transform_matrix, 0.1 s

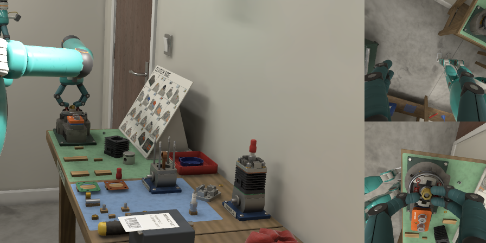R 461 107 109, 1 -1 -100, 98 -18 1, 19, tips 0 -19 129, 12 18 130, -12 18 131. L 308 407 303, 0 0 -100, 0 -100 0, 126, tips 0 75 145, 12 -74 147, -12 -74 147. Base. Camera -516 -1712 544, 63 75 -22, 77 -63 6
right matrix: 0.175 0.984 0.012 0.461 0.985 -0.175 -0.009 0.107 -0.007 0.013 -1.000 0.109; gripper: 0.019; thumb: 0.000 -0.019 0.129; index: 0.012 0.018 0.130; middle: -0.012 0.018 0.131
left matrix: 1.000 0.000 0.000 0.308 0.000 -1.000 0.000 0.407 0.000 0.000 -1.000 0.303; gripper: 0.126; thumb: 0.000 0.075 0.145; index: 0.012 -0.074 0.147; middle: -0.012 -0.074 0.147
base: 0.000 0.000 0.000

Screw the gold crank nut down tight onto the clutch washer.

right matrix: -0.324 0.946 0.012 0.460 0.946 0.324 -0.010 0.106 -0.013 0.008 -1.000 0.109; thumb: 0.000 -0.018 0.129; index: 0.012 0.018 0.131; middle: -0.012 0.017 0.131
left matrix: 1.000 0.000 0.000 0.308 0.000 -1.000 0.001 0.407 0.000 -0.001 -1.000 0.303
